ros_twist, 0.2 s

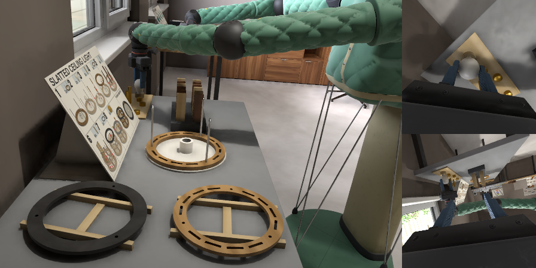R 702 -524 972, 15 89 -42, -99 17 1, 66. L 910 -250 826, 0 1 -100, -53 85 1, 44. Camera 791 1214 1259, -10 -91 -41, -99 8 8

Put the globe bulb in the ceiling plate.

right_twist: {linear: {x: 0.000, y: 0.000, z: 0.000}, angular: {x: 0.00, y: 0.00, z: 0.00}}
right_gripper: {position: 0.066}
left_twist: {linear: {x: 0.001, y: -0.003, z: 0.045}, angular: {x: 0.00, y: 0.00, z: 0.00}}
left_gripper: {position: 0.039}
